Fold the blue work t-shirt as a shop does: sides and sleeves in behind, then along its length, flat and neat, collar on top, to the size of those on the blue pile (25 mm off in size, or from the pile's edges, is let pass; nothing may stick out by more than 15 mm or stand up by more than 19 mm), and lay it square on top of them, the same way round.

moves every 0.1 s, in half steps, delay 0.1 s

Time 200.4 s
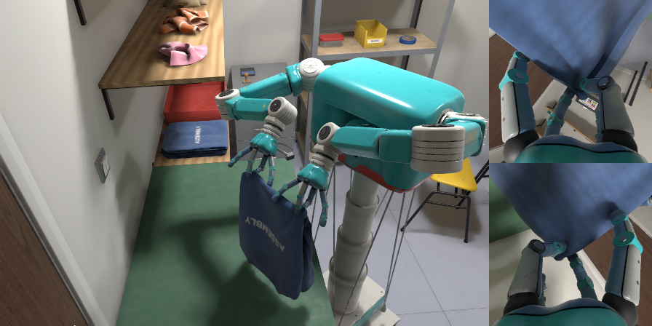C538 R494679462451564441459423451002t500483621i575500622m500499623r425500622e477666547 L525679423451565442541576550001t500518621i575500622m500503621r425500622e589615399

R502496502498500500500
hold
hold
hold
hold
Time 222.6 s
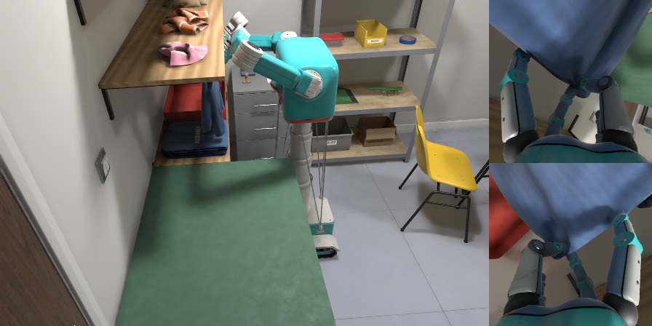C538 R444675698426564481438423484001t500483621i575500622m500498622r425500622e472684763 L446674647426564480562577516001t500520622i575500622m500505620r425500622e494636586

Re498504498 Le508522500
Re500502500 Le504516500
Re500502502 L502496500e504512500
R504498500 Le502510500
hold
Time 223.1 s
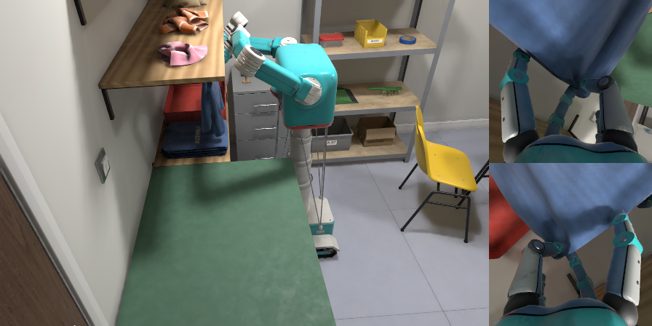C538 R444674698425564481438423484001t500483621i575500622m500498622r425500622e472684763 L446674647426564480562577516001t500520622i575500622m500505620r425500622e496641586

R502498500e500502502 Le502504500
R502498500
hold
hold
hold
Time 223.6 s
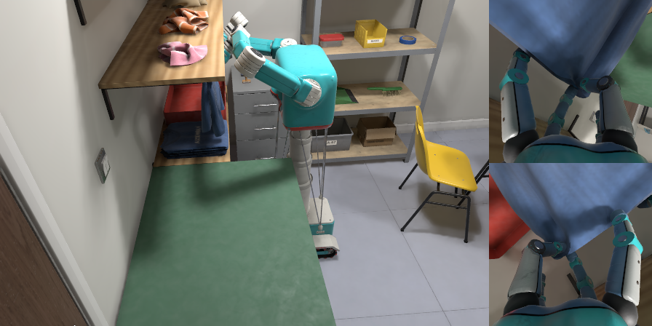C538 R444674698425564481438423484001t500483621i575500622m500498622r425500622e472685763 L446674647426564480562577516001t500520622i575500622m500505620r425500622e496642586

hold
R496500498498498504500 L496500498500500504500
R488502494498498508500e503500518 L488502494498500510500
R478504489495498514500e507490522 L480506489495498514500
R472504487495498518500e507494526 L475506485495498516500
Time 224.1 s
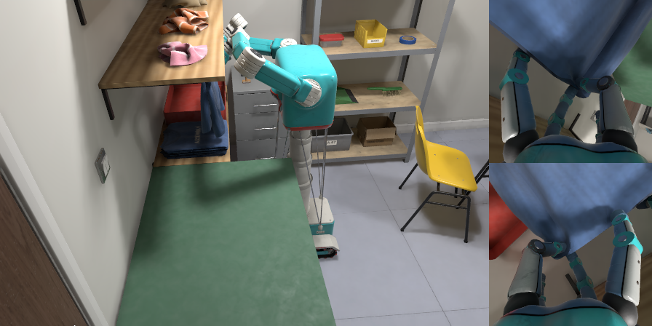C538 R442675697423561480441420484001t500483621i575500622m500498623r425500622e472685764 L444674646423560479558580515001t500519622i575500622m500505620r425500622e496643586

R467508485495498520500e507496526 L469508483495498520500
R461508482493498520500 L465508483495498522500
R455508482493498518500 L461508480493500518500m500527474
R453508480495498516500 L457508478493498516500
R451506480495498516500 L455508478495498516500
